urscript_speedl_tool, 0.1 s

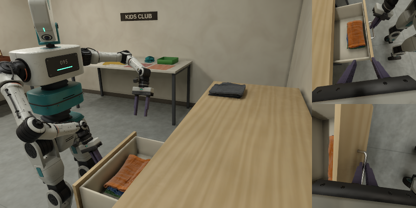R -318 757 999, 43 88 -20, -80 47 37, 12. L -113 547 1241, -13 90 -41, -91 5 40, 60. Base. Camera 1436, -1 36 93, 100 3 0

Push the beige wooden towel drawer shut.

speedl(in_tool([-0.002, -0.071, 0.041, 0.06, 0.01, 0.00]), a=5) # right
rq_move(241) # right
speedl(in_tool([0.000, 0.000, 0.000, 0.00, 0.00, 0.00]), a=5) # left
rq_move(136) # left
set_base([0.000, 0.000, 0.00])
